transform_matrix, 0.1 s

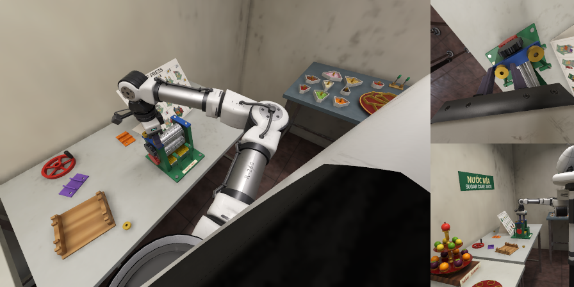R 701 -96 206, 0 0 -100, 100 -1 0, 34. Base. Head -34 49. Camera 234 -44 665, 55 -37 -75, -56 -83 0
matrix: 0.009 1.000 -0.001 0.701 1.000 -0.009 0.004 -0.096 0.004 -0.001 -1.000 0.206; gripper: 0.034
base: 0.000 0.000 0.000
head: -0.599 0.850

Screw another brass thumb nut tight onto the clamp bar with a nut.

matrix: -0.507 0.862 -0.001 0.701 0.862 0.507 0.003 -0.096 0.003 0.001 -1.000 0.206
